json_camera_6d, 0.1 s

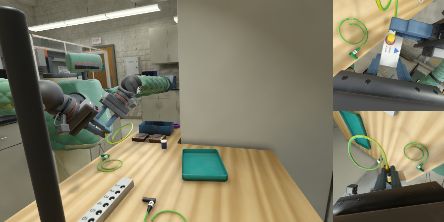R -218 75 585, 59 57 58, -72 69 5, 13. L -260 55 644, -54 80 -27, -59 -59 -56, 39. Camera 340, -4 -98 -20
{"right": {"position": [-0.218, 0.075, 0.585], "rotation": [0.374, 0.444, -0.814, -0.719, 0.694, 0.048], "gripper": 0.013}, "left": {"position": [-0.260, 0.055, 0.644], "rotation": [0.603, 0.146, -0.785, -0.586, -0.587, -0.559], "gripper": 0.039}}

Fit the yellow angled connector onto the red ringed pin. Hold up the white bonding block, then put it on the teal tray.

{"right": {"position": [-0.216, 0.084, 0.588], "rotation": [0.444, 0.518, -0.731, -0.724, 0.688, 0.048], "gripper": 0.000}, "left": {"position": [-0.248, 0.057, 0.646], "rotation": [0.558, 0.055, -0.828, -0.619, -0.637, -0.460], "gripper": 0.001}}
